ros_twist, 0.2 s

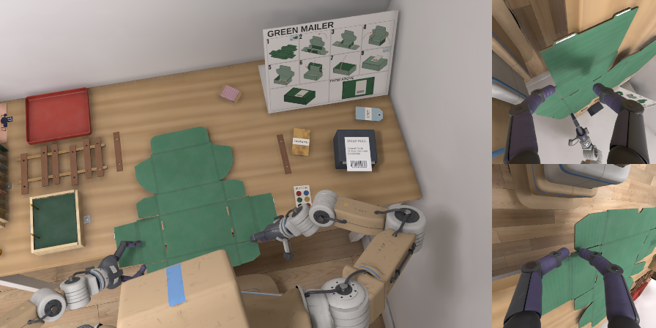R 277 -173 15, 5 49 -87, -1 87 49, 14, tips 0 -15 146, 0 15 147. L 290 192 26, 40 -60 -69, 86 0 50, 61, tips 0 39 146, 0 -39 146. Base. Camera 9 -77 1438, 34 -7 -94, -18 -98 0

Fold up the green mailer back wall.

right_twist: {linear: {x: 0.019, y: -0.033, z: 0.000}, angular: {x: 0.00, y: 0.00, z: 0.00}}
right_gripper: {position: 0.014}
right_thumb: {thumb_x: 0.000, thumb_y: 0.000, thumb_z: 0.000}
right_index: {index_x: 0.000, index_y: 0.000, index_z: 0.000}
left_twist: {linear: {x: 0.062, y: -0.032, z: -0.003}, angular: {x: 0.00, y: 0.00, z: 0.00}}
left_gripper: {position: 0.060}
left_thumb: {thumb_x: 0.000, thumb_y: 0.000, thumb_z: 0.000}
left_index: {index_x: 0.000, index_y: 0.000, index_z: 0.000}
cmd_vel: {linear: {x: 0.000, y: 0.000}, angular: {z: 0.00}}
